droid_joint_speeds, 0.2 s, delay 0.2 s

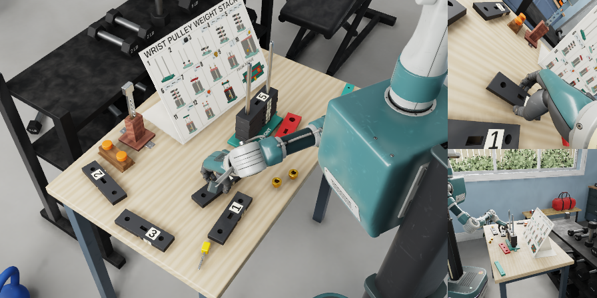R joints 42 5 -90 93 4 -80 72, 414 174 18, 5 -8 -100, 95 32 2, 40, tips 15 19 124, 23 74 125, 6 73 125, -10 40 58, -21 40 53. Torso joints 729. Base. Camera -351 533 1108, 60 -29 -75, -44 -90 0

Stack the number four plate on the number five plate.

[0.32, 0.00, 0.24, 0.29, 0.39, -0.31, -0.19, 0.74, 0.000, 0.000, 0.000, 0.000, 0.000, 0.000, 0.003, -0.005, 0.001, -0.005, 0.004, -0.002, -0.001, 0.004, -0.009, -0.001, 0.000, 0.000, 0.00]
